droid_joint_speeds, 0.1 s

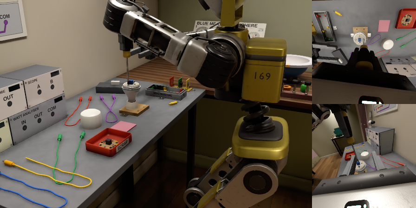R joints 67 78 -76 107 -7 43 -95, 447 -191 211, 30 95 -9, 95 -30 2, 46. L joints 112 -3 -85 65 -71 103 -130, 430 -69 268, -1 0 -100, 36 93 0, 31. Torso joints 338. Base. Camera -81 1010 496, 32 -87 -36, -94 -34 -1

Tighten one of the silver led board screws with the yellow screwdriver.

[0.00, 0.00, 0.00, 0.00, 0.01, 0.01, -0.01, 0.58, -0.01, 0.00, 0.09, -0.02, -0.05, 0.06, -0.71, 1.00, 0.001, 0.000, 0.000, 0.00]
